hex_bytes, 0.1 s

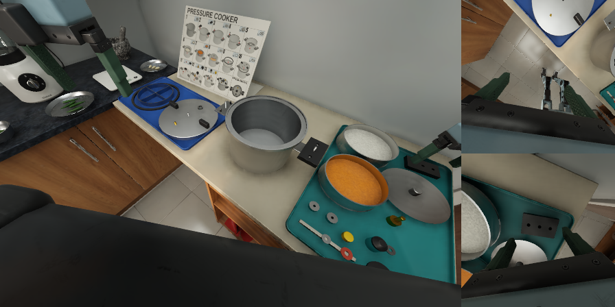R 588 366 247, 1 100 1, 99 -1 -13, 94. L -247 151 268, 0 100 0, 98 0 -18, 110. Base. Camera 422, 0 80 60, 100 0 0

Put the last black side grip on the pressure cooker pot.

81980C7FA7FD80194720B800800800800800800000800800800
